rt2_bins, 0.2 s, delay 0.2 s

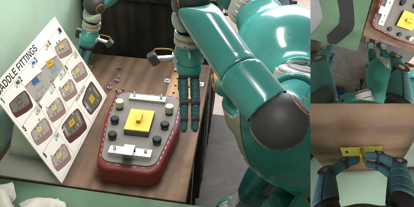R 565 -384 31, 21 -5 -98, 25 97 0, 12, tips 0 -16 130, 12 13 131, -12 13 131. L 301 250 291, 0 0 -100, 0 -100 0, 126, tips 0 75 145, 12 -74 147, -12 -74 147. Base. Camera 430 1165 912, -6 -83 -56, -100 6 1

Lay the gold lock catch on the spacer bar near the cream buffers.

0 128 128 130 128 128 128 169 128 128 128 128 128 128 128 128 128 128 128 128 128 128 128 0 128 128 128 128 128 128 128 128 128 128 128 128
